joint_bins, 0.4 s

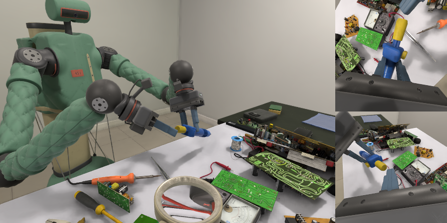R joints 43 32 -15 98 -117 74 -33, 934 -281 170, 63 57 -53, 75 -61 25, 0. L joints 66 7 -52 81 48 -85 148, 939 -165 134, 42 -36 -84, -91 -12 -40, 28. Torso joints 493. Camera 1201 -722 413, -51 79 -33, 84 54 1

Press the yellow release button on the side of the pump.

111 138 125 160 109 113 113 0 128 128 128 128 128 128 128 0 129
